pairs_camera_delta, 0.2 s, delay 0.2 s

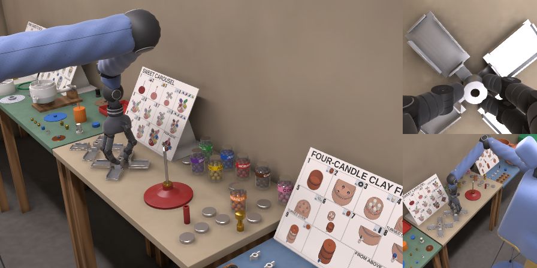R -307 88 1934, 5 91 41, -80 28 -53, 21, tips 0 -18 176, 15 25 178, -15 25 178. Base. Camera 899, -5 -91 -41

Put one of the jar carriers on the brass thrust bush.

position x=+25 y=-40 z=-55 rotation rx=+0.3 ry=+1.9 rz=+0.5 grip=-15 thumb thumb_x=+0 thumb_y=+16 thumb_z=-7 index index_x=+0 index_y=-14 index_z=-4 middle middle_x=+0 middle_y=-14 middle_z=-5 | base forward=+0 left=+0 turn_left=+0.0
